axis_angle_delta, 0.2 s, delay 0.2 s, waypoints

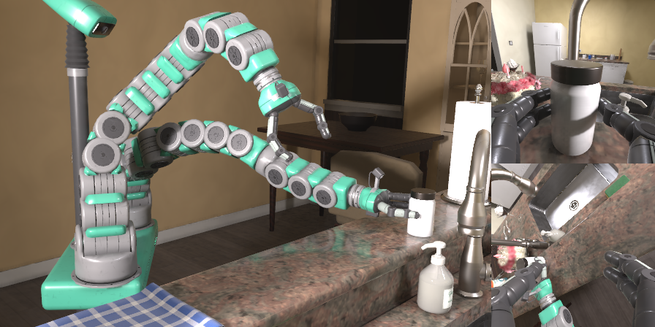R 530 -479 234, 50 -28 -82, -87 -17 -47, 80, tips 0 -49 145, 12 48 146, -12 48 146. L 830 -398 56, 74 -67 -5, -67 -74 0, 54, tips 0 37 145, 12 -34 146, -12 -33 146. Camera 305 -1628 430, 8 98 -20, 100 -8 2

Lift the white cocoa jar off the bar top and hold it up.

right position: 0.0 0.0 0.0; gripper: 8.0; thumb: 0.0 0.0 0.0; index: 0.0 0.0 0.0; middle: 0.0 0.0 0.0
left position: -0.1 0.0 1.1; rotation: -0.44 -0.31 -0.84 0.2; gripper: 3.9; thumb: 0.0 -3.2 -1.0; index: 0.0 2.7 -0.8; middle: 0.0 2.8 -0.8
